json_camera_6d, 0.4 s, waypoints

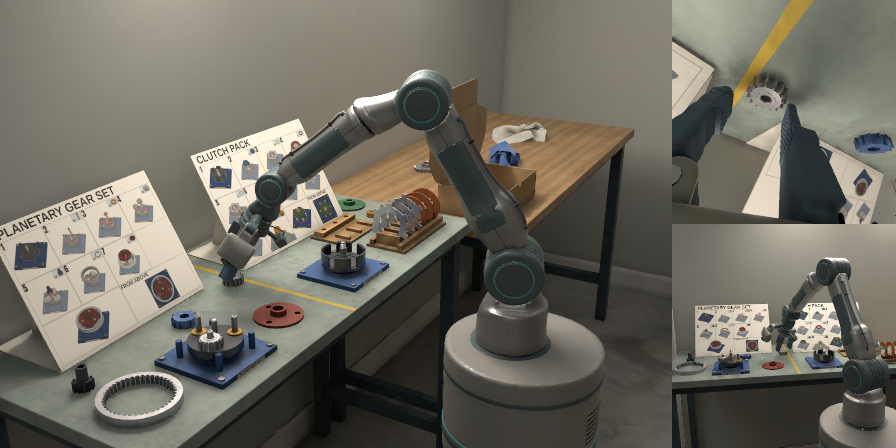R -248 115 1922, -47 79 39, -14 37 -92, 60. Base. Camera 838, -2 -93 -36
{"arm": {"position": [-0.248, 0.115, 1.922], "rotation": [0.870, 0.489, 0.062, -0.140, 0.366, -0.920], "gripper": 0.060}, "base": [0.000, 0.000, 0.000]}

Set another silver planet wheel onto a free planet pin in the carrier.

{"arm": {"position": [-0.248, 0.129, 1.928], "rotation": [0.871, 0.487, 0.061, -0.141, 0.366, -0.920], "gripper": 0.060}, "base": [0.000, 0.000, 0.000]}
